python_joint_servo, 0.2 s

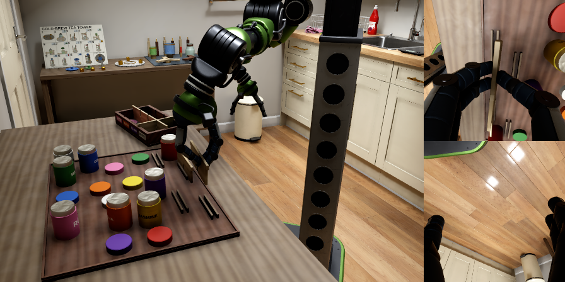R joints 3 -9 66 -9 -97 3, 246 -268 771, -2 -16 -99, 100 -1 -2, 126, tips 0 -75 146, 12 74 147, -12 74 147. L joints 90 -4 96 27 -72 123, 119 606 957, -9 -6 -99, 80 60 -11, 0, tips 0 9 144, 12 -7 146, -12 -7 146. Torso joints 845. Base. Camera -155 1281 1308, 32 -86 -39, -94 -35 0
right.servo_j([0.055, -0.162, 1.146, -0.150, -1.699, 0.051])
right.gripper.move(0.126)
right.move_thumb(0.000, -0.075, 0.146)
right.move_index(0.012, 0.074, 0.147)
right.move_middle(-0.012, 0.074, 0.147)
left.servo_j([1.563, -0.068, 1.682, 0.477, -1.263, 2.153])
left.gripper.move(0.000)
left.move_thumb(0.000, 0.009, 0.144)
left.move_index(0.012, -0.007, 0.146)
left.move_middle(-0.012, -0.007, 0.146)
torso.move(0.845)
base.move(0.000, 0.000, 0.000)

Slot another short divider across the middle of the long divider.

left.servo_j([1.374, -0.121, 1.749, 0.466, -1.268, 2.193])
left.move_thumb(0.000, -0.024, 0.122)
left.move_index(0.012, 0.022, 0.129)
left.move_middle(-0.012, 0.021, 0.129)
